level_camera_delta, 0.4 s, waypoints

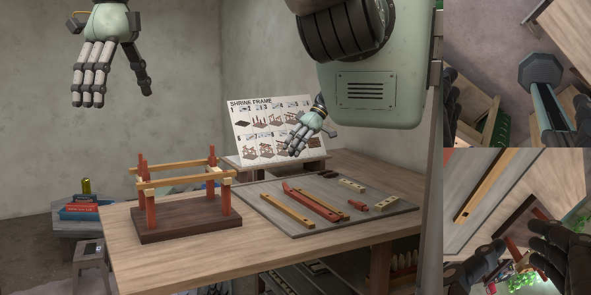R 229 350 1336, -60 75 -28, -20 -48 -85, 25, tips 0 -22 145, 23 21 147, 0 21 147, -23 21 147. L -180 73 713, 0 100 0, 46 0 89, 126, tips 0 76 145, 23 -74 147, 0 -74 147, -23 -74 147. Base. Camera 559, -1 24 97, 100 3 0

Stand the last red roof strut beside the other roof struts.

R545510498538446498499t500500499i500500500m500500500r500500500 L500500500 B500500500
